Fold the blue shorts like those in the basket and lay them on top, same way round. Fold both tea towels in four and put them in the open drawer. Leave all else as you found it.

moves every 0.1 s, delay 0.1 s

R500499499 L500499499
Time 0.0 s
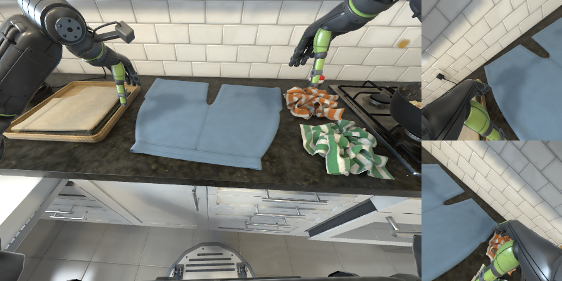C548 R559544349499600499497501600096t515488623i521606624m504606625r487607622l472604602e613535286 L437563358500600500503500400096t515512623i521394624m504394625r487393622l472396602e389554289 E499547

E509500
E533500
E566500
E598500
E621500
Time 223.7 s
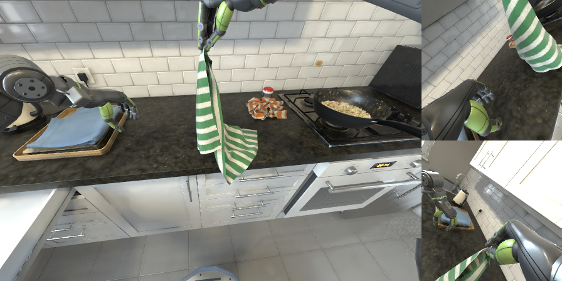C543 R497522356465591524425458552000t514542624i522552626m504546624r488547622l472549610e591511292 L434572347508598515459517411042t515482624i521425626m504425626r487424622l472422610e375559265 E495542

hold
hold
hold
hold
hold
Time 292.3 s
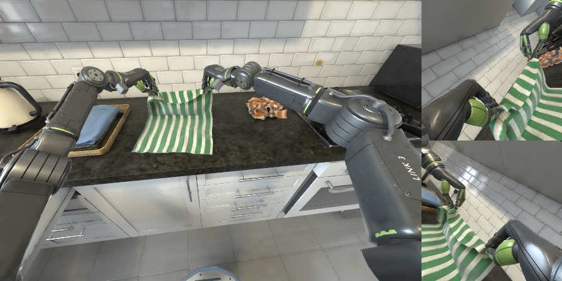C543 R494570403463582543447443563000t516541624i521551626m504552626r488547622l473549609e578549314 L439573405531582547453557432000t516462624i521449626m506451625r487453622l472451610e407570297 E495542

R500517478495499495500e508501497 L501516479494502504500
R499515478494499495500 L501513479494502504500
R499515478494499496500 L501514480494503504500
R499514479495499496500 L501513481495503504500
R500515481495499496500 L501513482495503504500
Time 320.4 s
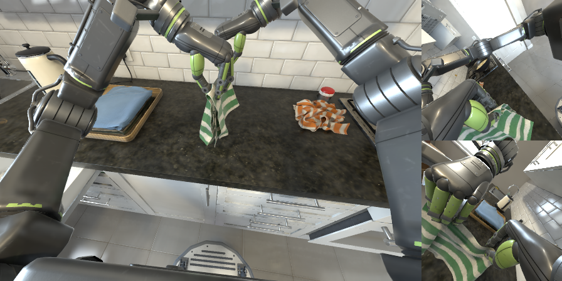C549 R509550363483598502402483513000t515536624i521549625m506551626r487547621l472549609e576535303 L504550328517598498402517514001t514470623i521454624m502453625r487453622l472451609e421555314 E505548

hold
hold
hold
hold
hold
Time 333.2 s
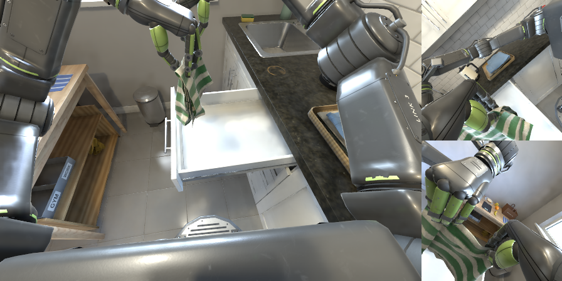C556 R485551364480598499402480495000t515536624i521550625m506551625r488547621l472549609e565536318 L488551328515599501401515496001t512469623i521454624m502453626r487452622l472451609e407555300 E495555

R502517498500499504500 L504517498500499503500
R501518497499499504500 L503518498500499503500
R501519497499499504500 L503519498500498503500
R501519497500499504500 L502519498499498504500
R501519498500499504500 L502519498500499504500
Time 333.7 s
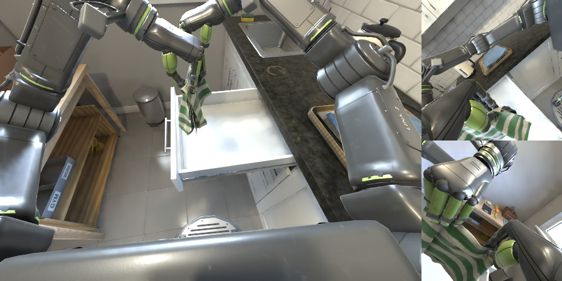C556 R486561363474597498404474494000t515536624i521549625m506551625r488547621l472549609e569544318 L489561328510599500401510493001t512470624i521454624m502453626r487452622l472451609e407558300 E495555

R501521498500498505500e508516499 L503520497500499503500
R501522498500498505500 L502521498500498504500
R500523498500499505500 L502522498500498504500
R500523498500499505500 L502523498500498504500
R501524498499498505500 L502524498500498504500
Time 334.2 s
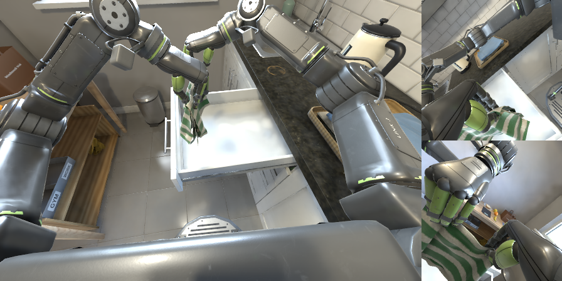C556 R485573362466594497407465491000t515536624i521549625m506551625r488547621l472549609e574554317 L490573327503600500400503490001t512470624i521454624m502453626r487452622l472451609e406563299 E495555

R500525498499498505500 L502525498500499504500
R500527498500498505500 L501525498500499505500
R500527498500498506500 L501526498499498505500
R500527499500499506500 L501526499499498505500
R499528499500499506500e499520496 L500527499500498505500
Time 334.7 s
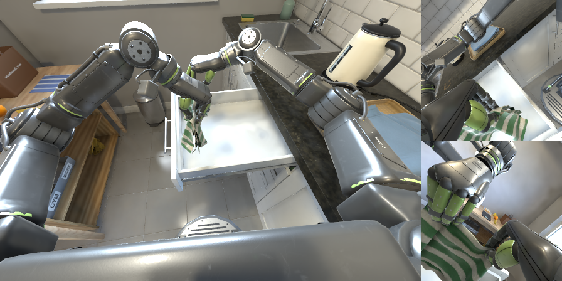C556 R485588362456590494411456489000t515536624i521549625m506551625r488547621l472549609e576567316 L490588327494600499401494487001t512470624i521454624m502453626r487452622l472451609e407568298 E495555

R495529498499499507500 L496528498500499507500t507466485
R492529497499500508500 L492529497499500508500
R489529497499500508500 L489529497499500508500e497505497
R489528497499500507500 L489527497499500508500
R493526497499500506500 L493525498499500507500
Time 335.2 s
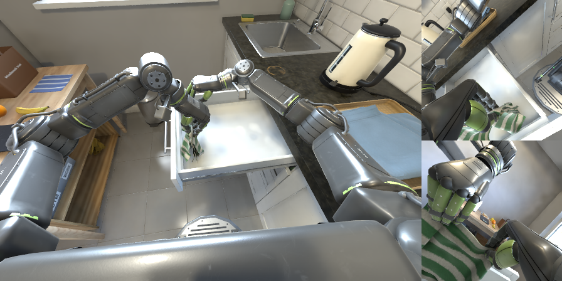C556 R480606361443582492419442489000t515536624i521549625m506551625r488547621l472549609e572582312 L485605326479598497403479487001t512470624i521454624m502453626r487452622l472451609e406573297 E495555

R500524499500500504500 L500524499500500506500
R512521501 L512521501500500505500
R521518503500500499500 L522518503500500504500
R525517504500500497500e507499499 L526517504500500503500
R523515503501500496500 L524516503500500502500
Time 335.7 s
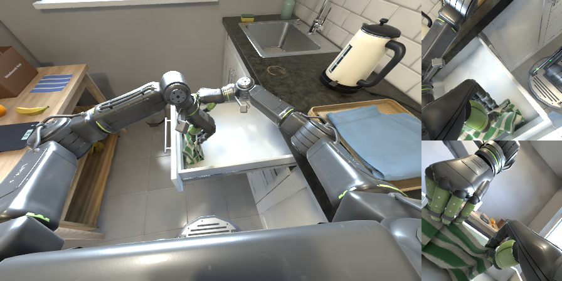C556 R485616362441580492420440489000t515536624i521549625m506551625r488547621l472549609e572588309 L491616327471596496405470487001t512470624i521454624m502453626r487452622l472451609e412576299 E495555

R513508502501500497500 L514509501
R503502499
hold
R499498499500500499500
L500499499
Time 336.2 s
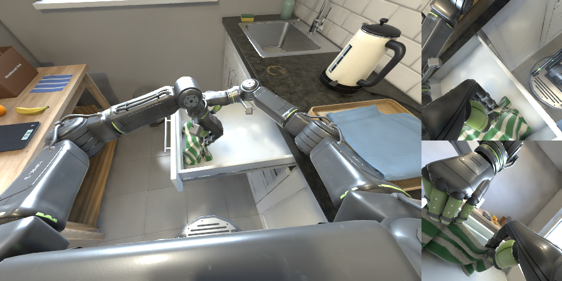C556 R490620363444582492418443489000t515536624i521549625m506551625r488547621l472549609e574588309 L495620328469595496406469487001t512470624i521454624m502453626r487452622l472451609e419578301 E495555

hold
hold
R499499499 L499499500
hold
hold
R499498499
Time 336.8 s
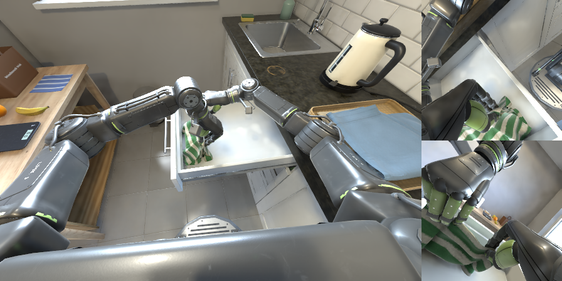C556 R490620363444583492418444489000t515536624i521549625m506551625r488547621l472549609e574587309 L495620328470595496406469487001t512470624i521454624m502453626r487452622l472451609e418578301 E495555

hold
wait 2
R505499499500500499500 L505499500
R511500500501500497500 L511500501
R514501502501500496500 L515501502500500499500
R515501502501500495500 L515502502
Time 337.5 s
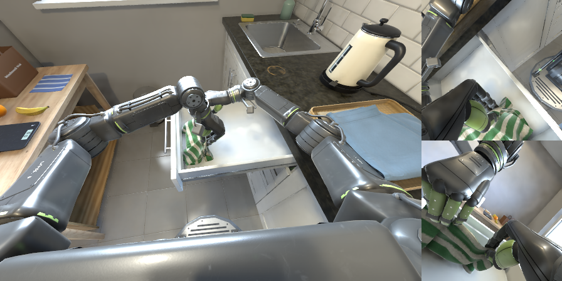C556 R492620363446584493417446489000t515536624i521549625m506551625r488547621l472549609e576587309 L498620328470595496406469487001t512470624i521454624m502453626r487452622l472451609e421578302 E495555

R516503502501500495500 L516504502501500498500
R516504502501500494500 L517505502
R516505502501500492500 L516505502500500498500
R515506502501500491500 L516506502500500497500
R513507502501500492500 L514508502
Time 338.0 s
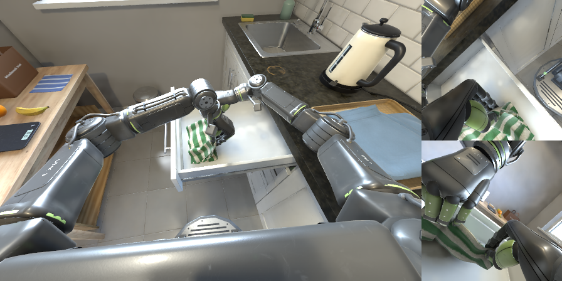C556 R501623365456589494411455488000t515536624i521549625m506551625r488547621l472549609e579584309 L507623330472596496405472487001t512470624i521454624m502453626r487452622l472451609e428580303 E495555

R512508501501500492500 L512510501501500498500
R510508501501500493500 L510509501
R507507500501500494500 L508508501
R504504499 L504504500
R501500499
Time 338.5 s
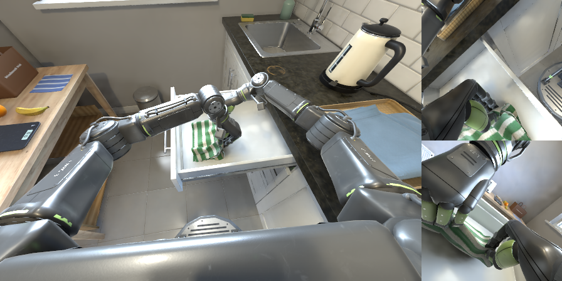C556 R508628366468595496406468487000t515536624i521550625m506551625r488547621l472549609e580582310 L514628332475597497404475487001t512470624i521454624m502453626r487452622l472451609e433583303 E495555

L499499499500499499500
L499499499
hold
hold
hold
R503501500500500497500e499495502 L504501500
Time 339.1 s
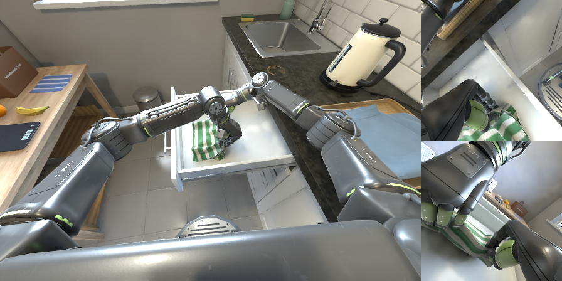C556 R509628366469595496406469487000t515536624i521550625m506551625r488547621l472549609e580582310 L514629332476597497404476486001t512470624i521454624m502453626r487452622l472451609e433583303 E495555

R506504500501500495500e499494504 L508504500
R509506501501500494500 L510507501500500499500
R511507501501500493500 L511507501501500498500
R512508501501500492500 L512508502501500498500
R512508502501500492500 L513508502
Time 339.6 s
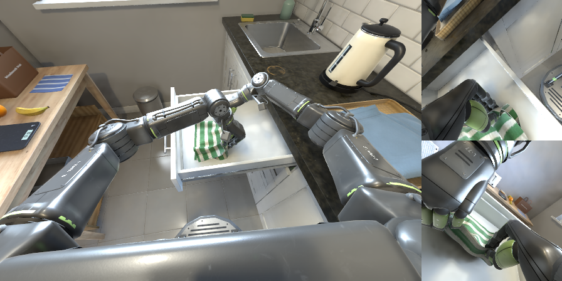C556 R513632367478597497404477487000t515536624i521550625m506551625r488547621l472549609e581580310 L519632332477597497404477486001t512470624i521454624m502453626r487452622l472451609e437584303 E495555

R513509502501500492500 L514509502500500498500
R514509502502500492500 L514510502
R514509502501500493500 L514510502501500498500e513501500
R513508501501500495500 L514509501e512496502
R512508501501500495500 L513508501501500498500e511493503
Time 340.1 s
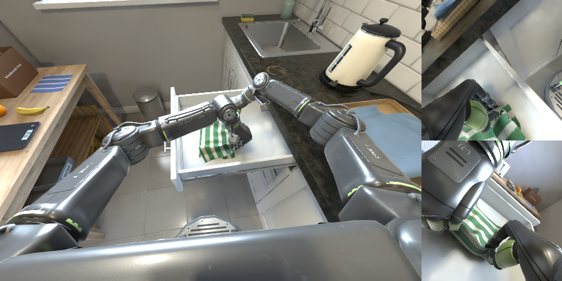C556 R521637369492600499401491486000t515536624i521550625m506550625r488547621l472549609e581578311 L527638334480598497403480486001t512469624i521454624m502453626r487452622l472451609e445586303 E495555

R511508501501500495500 L511507501e510492503
R509506501501500496500 L509506501500500499500e510494502
R508505500500500497500 L508506501500500499500e510497501
R505503500500500498500
L500501499
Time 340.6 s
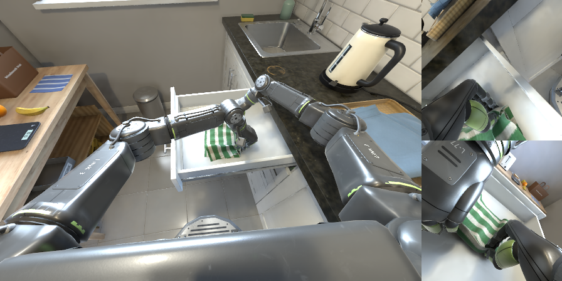C556 R528642370499600500401499487000t515536624i521550625m506550625r488547621l472549609e581578311 L533642335482598498403482487001t512469623i521454624m502453626r487452622l472451609e450583304 E495555

L499500499
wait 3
Rt504530486i498483492m499492496r500502501l500502500 L500499499t506469488i498514493m503507495r500499500l500498500
R500498499t502514495i499499499m498503499r500509501l499507501 Lt504484495i500499499m502496498r500490501l499492501
Rt500494500i500514500m498515500r499518501l499518501 L500499499t503501500i500484502m500485500r500485500l499482501
R501498499t500486501i500519501m499519501r500520500l500521500 L501498499t502509502i500478501m500482501r500484500l499481500
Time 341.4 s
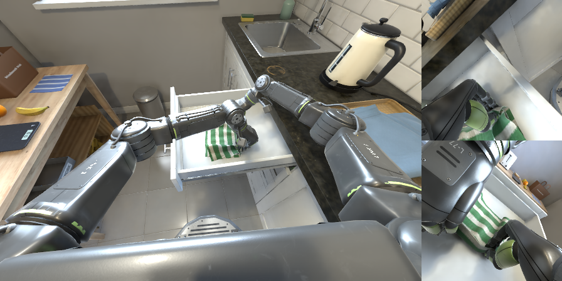C556 R528642370500600500401500486000t515538623i521552626m505553625r487553622l472554610e581578311 L534642336482598498403482486003t513467623i521450625m504447626r487446623l471445610e451583304 E495555

R501498499t500482502i500518500m499516501l501512499 Lt502513502i499480500m500486499r501490499l501486499
R501497499t500490501i500510499m500507500r501507499l501507499 L501498499i500489499m500490499r501491499
Ri500503499l501503499 L501498499t500503500i500497500m500496500l501497499
R500498499t500501500 Lm500498500
R501498499 L500498500t500499500i500501500
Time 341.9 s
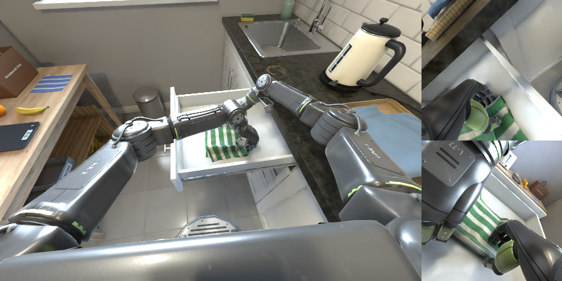C556 R529642371500600500401500486033t515523625i521571625m504570625r488570621l472572609e581578311 L535642336482598498403482486033t515478625i521429625m504429625r488430621l472428609e451583304 E495555

L500498500
L500498499
hold
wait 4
L498498499
hold
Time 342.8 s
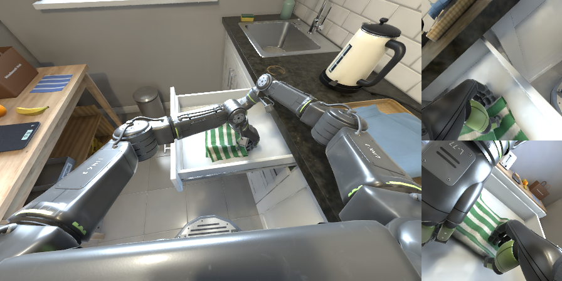C556 R529641371500600500401500486032t515523625i521571625m504570625r488570621l473572609e581578311 L535642336482598498403482486032t515477625i521430625m504429625r488429621l472427609e452582304 E495555

hold
hold
R499491499 L499491499500500498500
R499483498 L498483499500500497500
R498478498 L497479499501500497500e490487505
R497477498 L496478498501500497500
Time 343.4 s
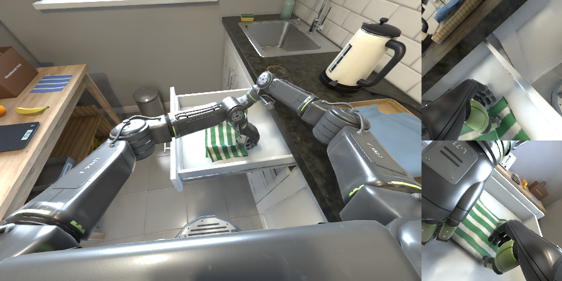C556 R529638370500600500401500486032t515523625i521571625m504570625r488570621l473572609e582577310 L535638336485599498402484486032t515477625i521430625m504429625r488429621l472427609e450582304 E495555

R495476498 L494477498501500496500
R493476498e501487503 L493476497500500496500
R490475498 L489475497500500496500
R488475497 L487475496500500496500
R484477496 L484477495500500497500
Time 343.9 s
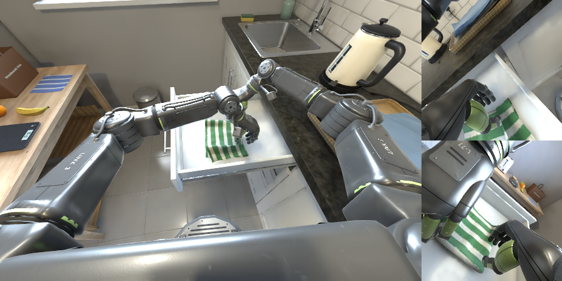C556 R526626370500600500401500486032t515523625i521571625m504570625r488570621l473572609e584571311 L532626335492600499401491486032t515477625i521430625m504429625r488429621l472427609e442576306 E495555

R482478497 L483479494501500497500
R482481497 L482482494501500497500
R482483497 L481484495500500497500
R482485496 L482486495500500497500
R483488496 L484488495
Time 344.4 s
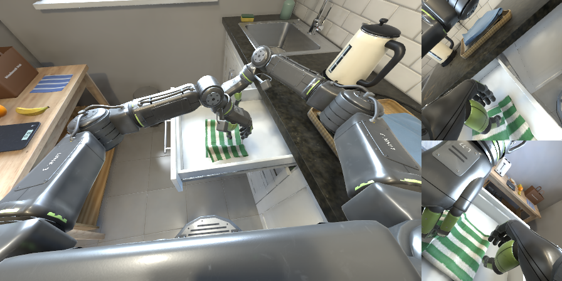C556 R518615369500600500401500486032t515523625i521571625m504570625r488570621l473572609e582566314 L523615333498600500401498486032t515477625i521430625m504429625r488429621l472427609e430574306 E495555

R490493497 L491493496500500499500
R497497499 L497497498
hold
R500499499
L499499499
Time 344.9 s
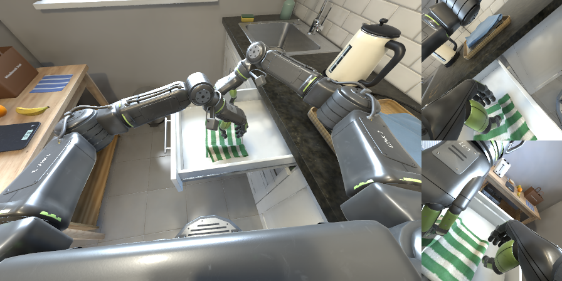C556 R513612368500600500401500486032t515523625i521571625m504570625r488570621l473572609e580565315 L519612332500600500401500486032t515477625i521430625m504429625r488429621l472427609e425574304 E495555

hold
R499502499t500488500i500511500m500512500r500512500l500512500 L497502500t500512500i500488500m500488500r500488500l501488500
R498507500t500486500i500513500m500514500r500513501l500514500 L495507502t500514500i500486500m500486500r500487500l501486500
R497512501i500511500r500512500 L492512503m500489500r500489500
R496514502 L491514504l500496500
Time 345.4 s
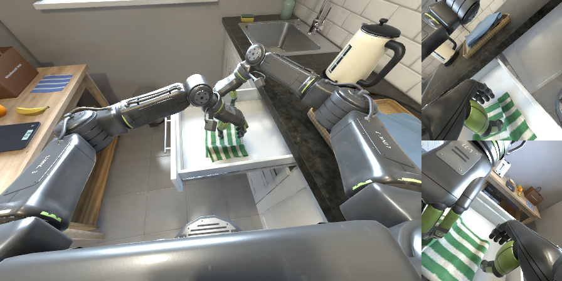C556 R513615369500600500401500486054t515513625i521581625m504582625r488582622l473585609e579566315 L518615333500600500401500486055t515488625i521418625m504418625r488418621l473415609e424575304 E495555

R496515502e492504502 L491516504
R497516501 L491517504e495505497
R497518502 L492519503
R497521501500500501500 L493520503500500499500
R498521501 L494522502
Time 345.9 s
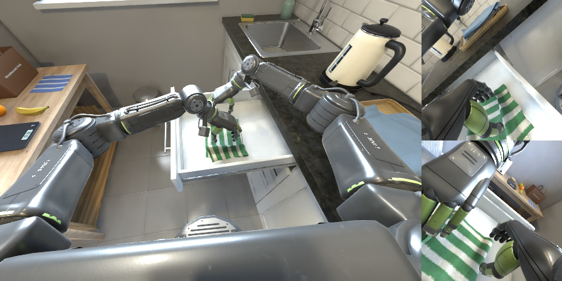C556 R511625370500600500401500486059t515510625i521584625m504584625r488585621l473586609e576570315 L513625335500600500401500486060t515491625i521416625m504416625r488415621l473413609e421578302 E495555

R499521500 L496521501
R499521499 L498521500
R500520499 L499520499
R500519499 L500518499
R499517499 L500517499
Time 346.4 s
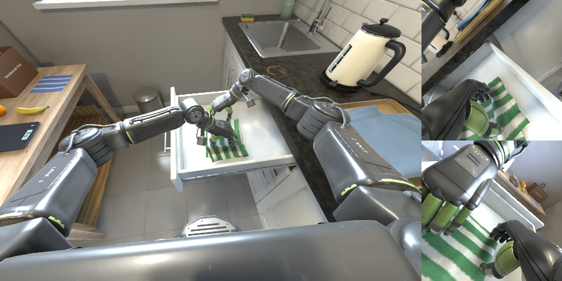C556 R511637371499600500401499486060t515510625i521584625m504584625r488585621l473586609e572576314 L512637336501600500401501486060t515491625i521416625m504416625r488415621l473413609e421585299 E495555

R499516499 L500516499
R500514499 L500515499
R500510498 L499511499
hold
hold
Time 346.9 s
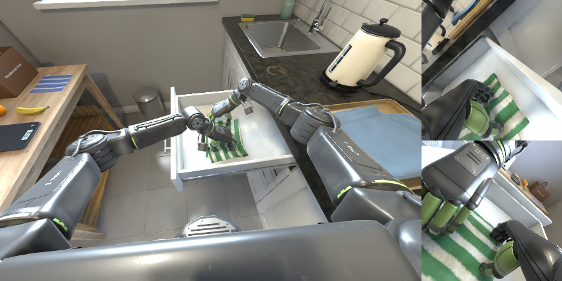C555 R511644371499600500401499486060t515509625i521584625m504584625r488585621l473586609e569580314 L512644336501600500401501486060t515491625i521416625m504416625r488415621l473413609e423589298 E495555

Rr499500500
hold
R498500499 L497502499
R495500498t500500499 L495502498
R491500498500499500500r499500501 L492502498m501500501
R489500497 L490502498500499500500
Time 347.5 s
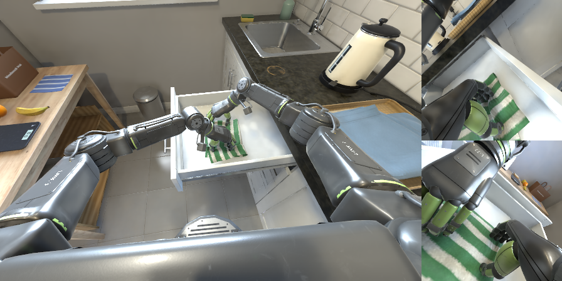C555 R509644371499600500401499486060t515509624i521584625m504584625r487585621l473586609e568580314 L511644336501600500401501486059t515490625i521415625m504415625r488415621l473413609e422589298 E495555

R488500497500499499500m500501501 L489502497
R487500497500499499500 L488502497500498501500t500502499
R487499497500499500500t500500501e489497504 L489501497
R488500497500499500500i501501500 L489501497t500502500
R489500497 L490501498499499500500i499501501
